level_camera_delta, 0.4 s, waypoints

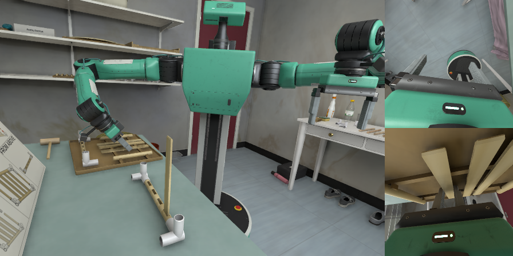R -251 306 799, 53 77 35, -55 0 84, 23. L 389 91 520, 0 100 0, -98 0 18, 110. Base. Camera 327, 2 25 97, 100 -7 0

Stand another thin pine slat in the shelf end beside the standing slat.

R500494500501500501489 L501500500 B500500500
